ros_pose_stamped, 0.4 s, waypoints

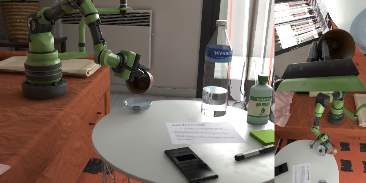R 330 243 578, 0 92 -40, 6 -40 -92, 13. Camera 1236 -447 870, -77 56 -31, 59 81 1
pose: {position: {x: 0.3303, y: 0.2433, z: 0.5781}, orientation: {x: -0.836, y: -0.026, z: -0.019, w: 0.548}}
gripper: {position: 0.0129}

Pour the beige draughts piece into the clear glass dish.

pose: {position: {x: 0.3410, y: 0.2262, z: 0.5679}, orientation: {x: -0.763, y: 0.018, z: 0.043, w: 0.644}}
gripper: {position: 0.0003}
